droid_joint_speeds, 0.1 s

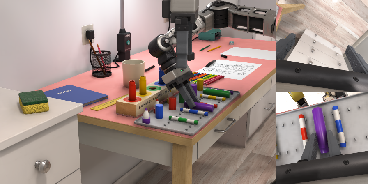R joints 97 31 -110 87 -49 86 -112, 380 -102 775, -54 19 -82, 33 94 0, 22. L joints -15 130 35 98 131 -97 28, 376 322 1022, 0 0 -100, 0 100 0, 110. Torso joints 240. Base. Camera 306 1178 1212, 18 -94 -30, -98 -19 -1

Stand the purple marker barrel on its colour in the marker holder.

[0.35, 0.10, 0.00, 0.39, -0.20, -0.13, 0.41, 0.86, 0.02, -0.02, 0.00, 0.02, 0.00, 0.00, 0.01, 0.00, 0.001, 0.000, 0.000, 0.00]
